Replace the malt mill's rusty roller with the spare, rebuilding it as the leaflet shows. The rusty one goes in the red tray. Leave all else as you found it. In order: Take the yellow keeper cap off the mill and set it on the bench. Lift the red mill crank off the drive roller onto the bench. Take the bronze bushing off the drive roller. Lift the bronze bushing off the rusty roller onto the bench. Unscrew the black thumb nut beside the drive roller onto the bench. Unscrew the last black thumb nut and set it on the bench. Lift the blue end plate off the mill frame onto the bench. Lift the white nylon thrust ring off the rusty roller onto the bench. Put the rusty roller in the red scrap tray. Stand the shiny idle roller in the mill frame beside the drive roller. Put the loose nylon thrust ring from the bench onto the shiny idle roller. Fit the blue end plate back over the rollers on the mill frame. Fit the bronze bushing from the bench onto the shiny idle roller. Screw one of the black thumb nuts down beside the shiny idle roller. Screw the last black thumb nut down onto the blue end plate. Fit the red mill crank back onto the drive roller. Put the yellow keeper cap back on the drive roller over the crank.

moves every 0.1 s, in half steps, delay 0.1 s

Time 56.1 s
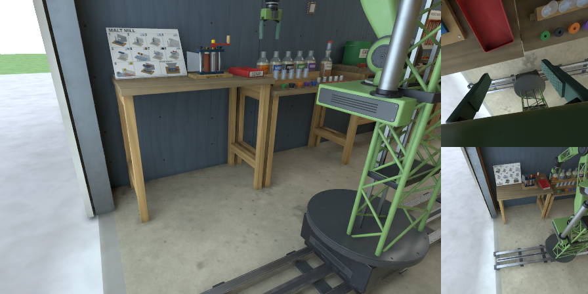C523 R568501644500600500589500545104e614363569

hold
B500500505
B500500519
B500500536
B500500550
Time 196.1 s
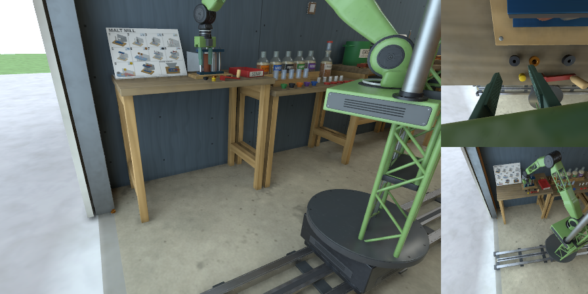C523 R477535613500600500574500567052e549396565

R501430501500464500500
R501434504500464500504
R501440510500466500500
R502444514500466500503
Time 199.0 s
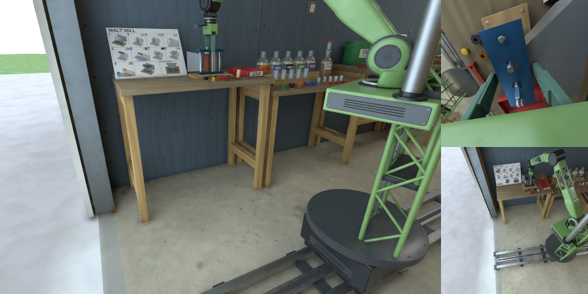C523 R483521645500600499456500590070e557398580

R500500500500500500460
R500500500500500500490
R500500500500500500490
R500498500500500500490
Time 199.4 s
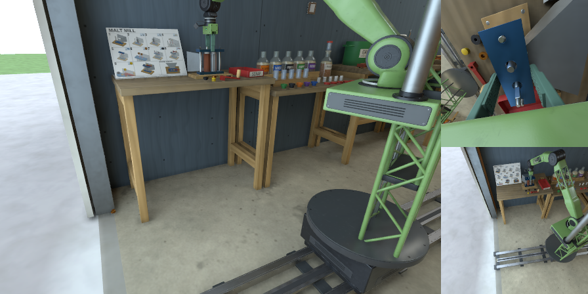C523 R483521645500600499456501590058e557398580

R500482500
R500458500
R501432499
R499416499
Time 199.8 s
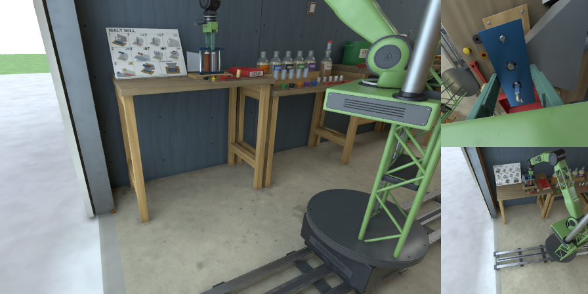C523 R483517645500600499456501590057e558396579

R483422488
R461438473
R440464455
R426486443
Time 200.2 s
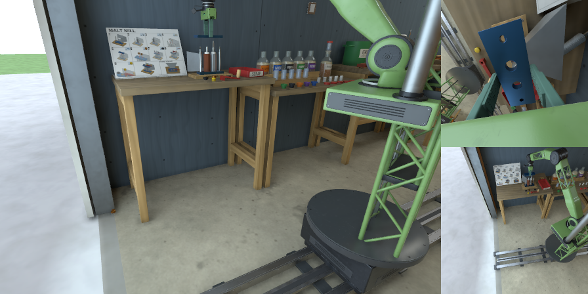C523 R479501642500600499456501590057e560392574

R419506442
R420514440
R422524442
R423538443
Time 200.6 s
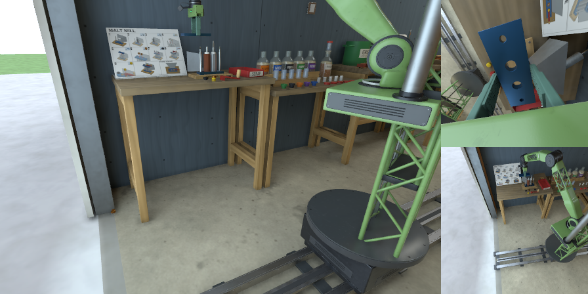C523 R462500630500600500456501590057e550396568

R431552449
R440564455
R450576464
R462586470
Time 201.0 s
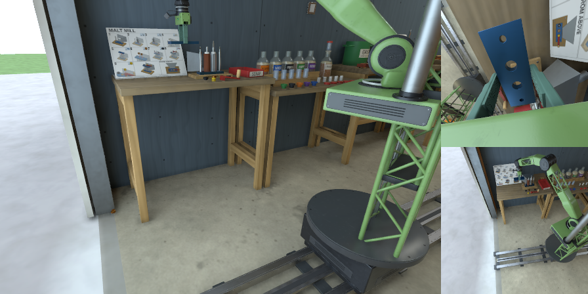C523 R446512618500600500456501590057e538405564

R473592479
R482594487
R490598493
R497598497
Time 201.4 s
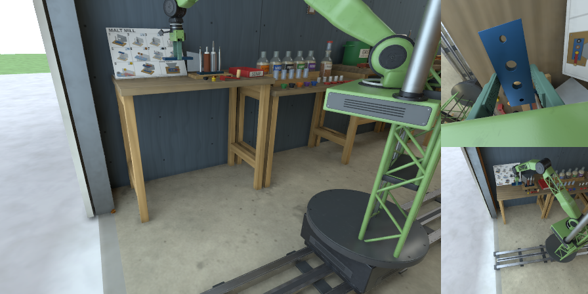C523 R440533613500600500456501590057e529415564

R499586499
R500568500
R503546500
R503530500
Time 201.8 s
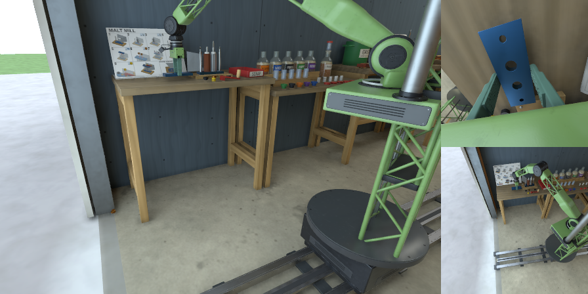C523 R439552613500600499456501590057e524425566

R500512500
hold
R500500500
hold
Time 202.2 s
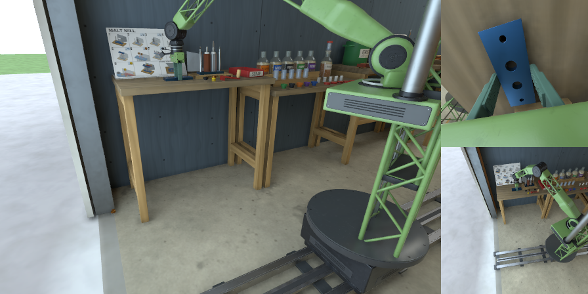C523 R439556613500600499456501590057e522427567

R500500500500500500513
hold
hold
hold
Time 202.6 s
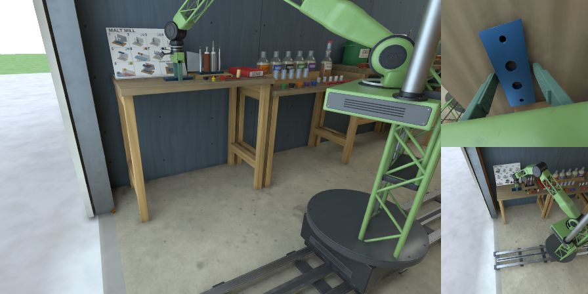C523 R439556613500600499456500590071e522427567

hold
R500482500
R500456500500500500492
R503428500
R506412503500500500485
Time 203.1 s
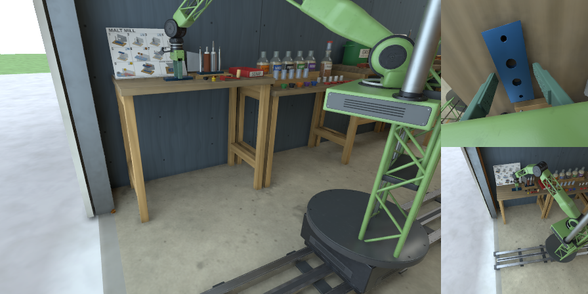C523 R439552613500600500456500590068e524424566

R511402509
R519400515500500500490
R530404524
R540412531501498499494
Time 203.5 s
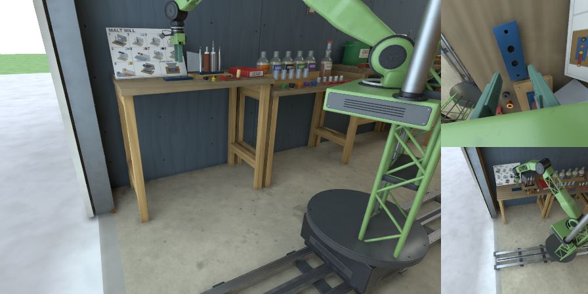C523 R442531615500600500456500590046e531413564

R552424542
R562438549500500500497
R573452555
R577466560
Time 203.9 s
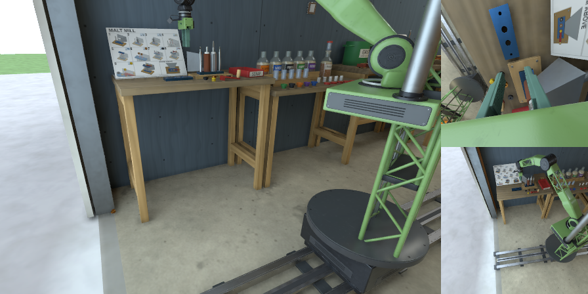C523 R453514624500600500456500590037e542403566

R580480563
R580492563
R571514554
R556538543
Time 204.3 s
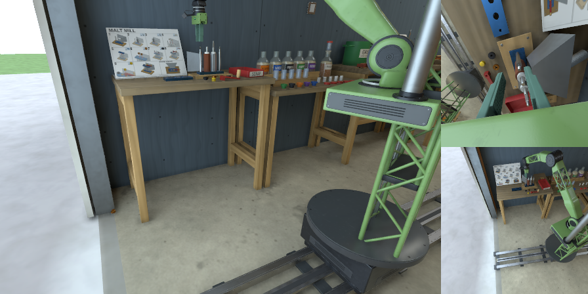C523 R470508637500600500456500590037e553396573

R532556525
R511564509
R500554500
R499540499
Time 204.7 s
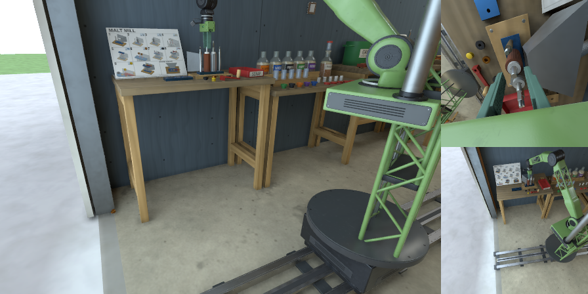C523 R479519643500600500456500590037e555398578

R500520500
hold
hold
R499500499500500500463
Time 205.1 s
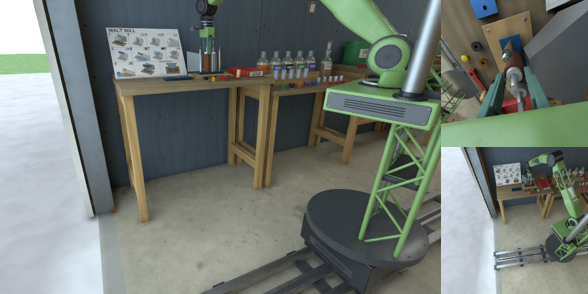C523 R479525643500600500456500590037e554401579

hold
hold
hold
hold
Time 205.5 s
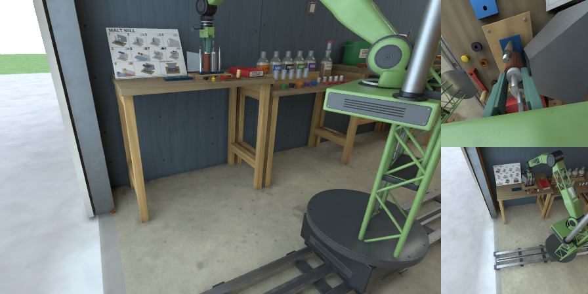C523 R478525643500600500456500590026e554401579

hold
R500490500
R500470500
R500446500
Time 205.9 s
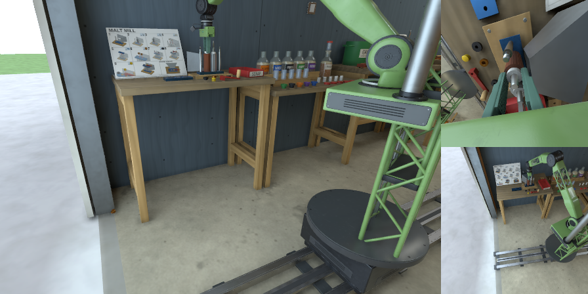C523 R478523643500600500456500590026e554400579

R500426497
R495422483
R486438453
R479466427
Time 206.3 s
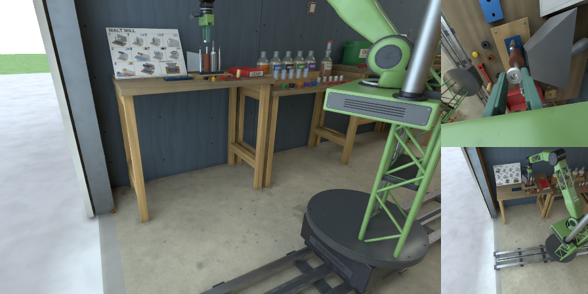C523 R477508640500600500456500590026e558394575

R472500414
R472528411
R475554420
R480570434
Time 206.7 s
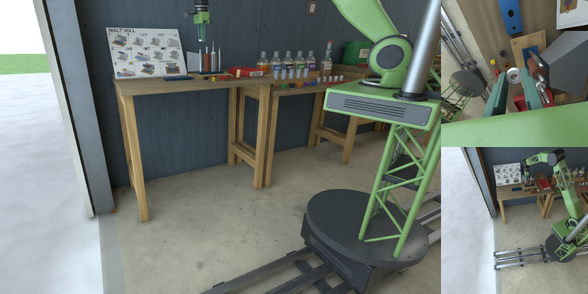C523 R472510621500600501456500590026e555390564

R484584447
R487592460
R491596473
R496598484
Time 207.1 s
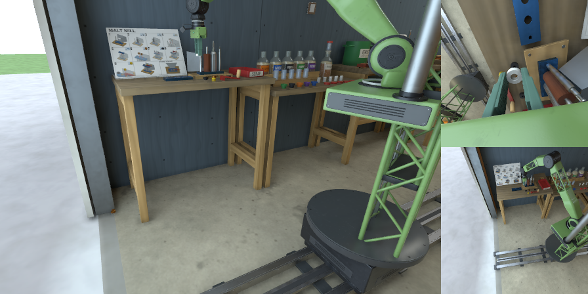C523 R468529611500600500456500590026e548394561

R498600491
R497594494
R500580497
R501560499
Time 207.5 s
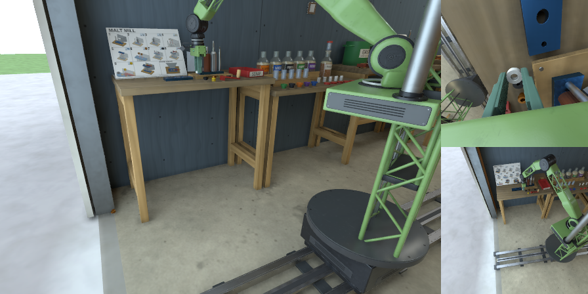C523 R468550609500600500456500590026e539405565

R500540500
R499522501
R500508500
hold
